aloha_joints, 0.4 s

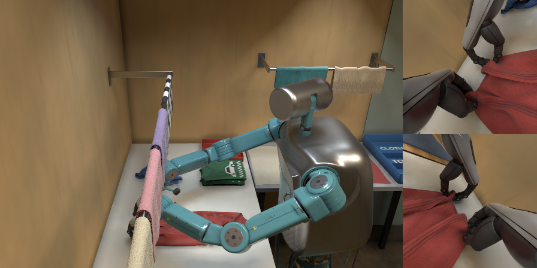R joints 74 7 -60 54 44 -57 13, 684 -32 16, 0 0 -100, 89 46 0, 7, tips 16 40 121, 21 61 124, 4 64 124. L joints 69 10 -47 57 40 -61 5, 689 83 14, 0 0 -100, -89 45 0, 8, tips 16 -39 121, 20 -59 123, 4 -64 123. Torso joints 223. Base. Camera 467 1136 986, 0 -89 -45, -100 0 0
[1.197, 0.172, -0.823, 1.001, 0.698, -1.063, 0.092, 0.08, 0.016, -0.039, 0.121, 0.020, -0.059, 0.123, 0.004, -0.064, 0.123, 1.293, 0.114, -1.042, 0.940, 0.775, -0.992, 0.232, 0.08, 0.016, 0.040, 0.121, 0.021, 0.061, 0.124, 0.004, 0.064, 0.124, 0.223, 0.000, 0.000, 0.000]

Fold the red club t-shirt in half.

[1.192, 0.171, -0.823, 0.995, 0.693, -1.052, 0.094, 0.17, 0.015, -0.032, 0.124, 0.021, -0.062, 0.124, 0.004, -0.064, 0.124, 1.290, 0.110, -1.042, 0.926, 0.776, -0.984, 0.225, 0.17, 0.015, 0.033, 0.124, 0.021, 0.064, 0.125, 0.004, 0.064, 0.124, 0.223, 0.000, 0.000, 0.000]
